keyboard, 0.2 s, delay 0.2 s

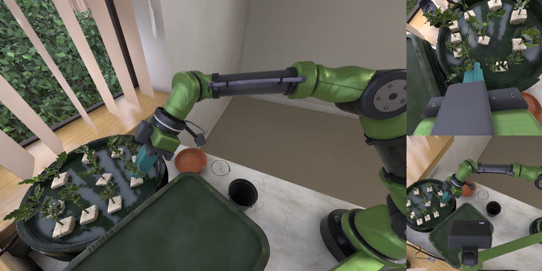R -149 284 194, -56 74 -38, -45 11 89, 3. Camera 1253, 0 67 74, 100 0 0

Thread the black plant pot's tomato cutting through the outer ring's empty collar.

> r1 z27
